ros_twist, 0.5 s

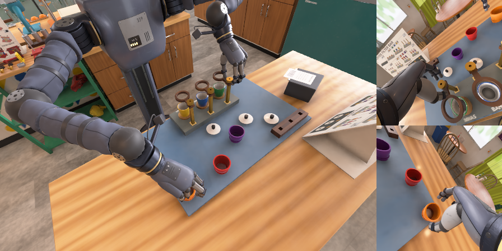R 684 -209 94, 0 0 -100, 86 50 0, 71, tips 15 4 124, 24 90 126, 6 90 125, -10 41 66, -21 39 60. L 490 171 166, 0 0 -100, -100 5 0, 37, tips 15 -21 125, 23 -73 125, 6 -73 125, -10 -40 65, -21 -40 59. Base. Camera 860 -269 589, -54 32 -78, 61 78 -10

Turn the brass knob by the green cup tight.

right_twist: {linear: {x: 0.000, y: 0.000, z: 0.000}, angular: {x: 0.00, y: 0.00, z: 0.00}}
right_gripper: {position: 0.071}
right_thumb: {thumb_x: 0.000, thumb_y: 0.000, thumb_z: 0.000}
right_index: {index_x: 0.000, index_y: 0.000, index_z: 0.000}
right_middle: {middle_x: 0.000, middle_y: 0.000, middle_z: 0.000}
right_ring: {ring_x: 0.000, ring_y: 0.000, ring_z: 0.000}
right_little: {little_x: 0.000, little_y: 0.000, little_z: 0.000}
left_twist: {linear: {x: 0.001, y: -0.001, z: 0.000}, angular: {x: 0.00, y: -0.01, z: 1.45}}
left_gripper: {position: 0.004}
left_thumb: {thumb_x: 0.000, thumb_y: -0.029, thumb_z: -0.001}
left_index: {index_x: 0.000, index_y: 0.028, index_z: -0.001}
left_middle: {middle_x: 0.000, middle_y: 0.029, middle_z: 0.000}
left_ring: {ring_x: 0.000, ring_y: 0.000, ring_z: 0.000}
left_little: {little_x: 0.000, little_y: 0.002, little_z: 0.002}
cmd_vel: {linear: {x: 0.000, y: 0.000}, angular: {z: 0.000}}
